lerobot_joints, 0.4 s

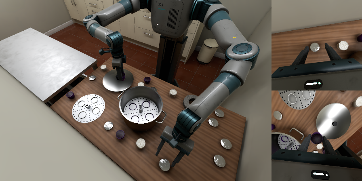R joints 81 24 -79 99 -97 99 -46, 600 -74 983, -1 -1 -100, -87 -49 1, 51. L joints 91 36 -116 57 95 -44 24, 867 396 900, 44 -1 -90, -1 -100 1, 74. Torso joints 743. Base. Camera 1018 353 1586, -48 -36 -80, -56 83 -4
{"right_j1.pos": 80.7, "right_j2.pos": 24.0, "right_j3.pos": -78.8, "right_j4.pos": 98.9, "right_j5.pos": -97.4, "right_j6.pos": 98.9, "right_j7.pos": -46.0, "right_grip.pos": 40, "left_j1.pos": 90.8, "left_j2.pos": 35.7, "left_j3.pos": -116.3, "left_j4.pos": 56.7, "left_j5.pos": 94.6, "left_j6.pos": -43.9, "left_j7.pos": 23.6, "left_grip.pos": 57, "t1.pos": 743.1, "forward.pos": 0.0, "left.pos": 0.0, "turn_left.pos": 0.0}

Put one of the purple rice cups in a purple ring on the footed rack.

{"right_j1.pos": 84.9, "right_j2.pos": 8.8, "right_j3.pos": -79.5, "right_j4.pos": 78.0, "right_j5.pos": -97.4, "right_j6.pos": 98.3, "right_j7.pos": -51.5, "right_grip.pos": 39, "left_j1.pos": 85.8, "left_j2.pos": 34.8, "left_j3.pos": -115.1, "left_j4.pos": 51.3, "left_j5.pos": 94.3, "left_j6.pos": -38.0, "left_j7.pos": 20.4, "left_grip.pos": 58, "t1.pos": 743.5, "forward.pos": 0.0, "left.pos": -0.1, "turn_left.pos": 0.0}
